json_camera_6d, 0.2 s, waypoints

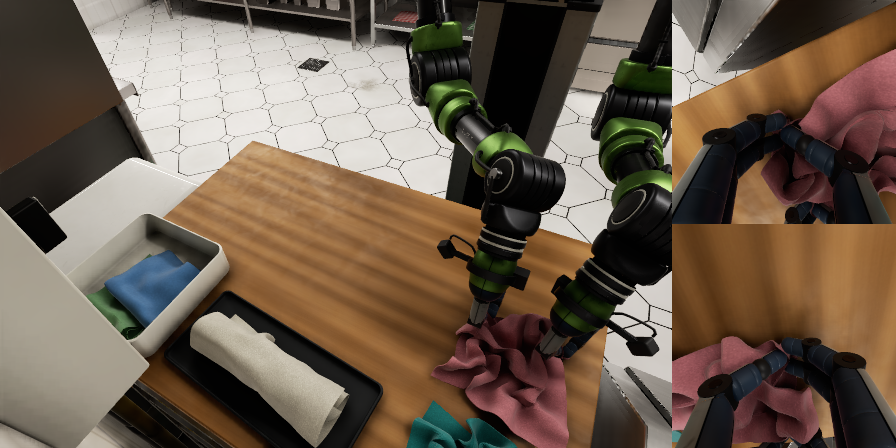R 239 143 649, 14 69 71, 55 -65 52, 0, tips 0 -6 141, 12 6 144, -12 6 144. L 334 185 599, 10 69 72, -85 43 -30, 0, tips 0 5 142, 12 -6 144, -12 -7 144. Base. Camera 600, -7 -69 -72
{"right": {"position": [0.239, 0.143, 0.649], "rotation": [-0.821, -0.321, 0.472, 0.554, -0.652, 0.519], "gripper": 0.000, "thumb": [0.000, -0.006, 0.141], "index": [0.012, 0.006, 0.144], "middle": [-0.012, 0.006, 0.144]}, "left": {"position": [0.334, 0.185, 0.599], "rotation": [0.517, 0.579, -0.631, -0.850, 0.433, -0.299], "gripper": 0.000, "thumb": [0.000, 0.005, 0.142], "index": [0.012, -0.006, 0.144], "middle": [-0.012, -0.007, 0.144]}, "base": [0.000, 0.000, 0.000]}

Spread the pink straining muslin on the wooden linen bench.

{"right": {"position": [0.237, 0.138, 0.645], "rotation": [-0.821, -0.319, 0.473, 0.555, -0.642, 0.529], "gripper": 0.000, "thumb": [0.000, 0.010, 0.132], "index": [0.012, -0.008, 0.137], "middle": [-0.012, -0.008, 0.137]}, "left": {"position": [0.334, 0.180, 0.594], "rotation": [0.517, 0.583, -0.627, -0.852, 0.424, -0.308], "gripper": 0.000, "thumb": [0.000, -0.013, 0.132], "index": [0.012, 0.009, 0.137], "middle": [-0.012, 0.009, 0.137]}, "base": [0.000, 0.000, 0.000]}
